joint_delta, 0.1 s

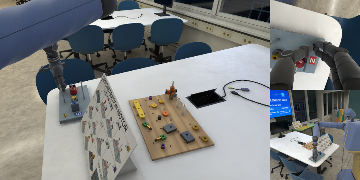R joints 100 7 -112 101 -66 3 123, 685 141 59, 5 4 -100, 50 86 6, 4, tips 0 -16 176, 15 10 178, -15 10 178. Torso joints 621. Base. Camera 123 -710 650, 71 43 -56, 51 -86 -1

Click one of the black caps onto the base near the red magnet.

R498496498493497506497496t500517493i500486494m500487495 B500500500
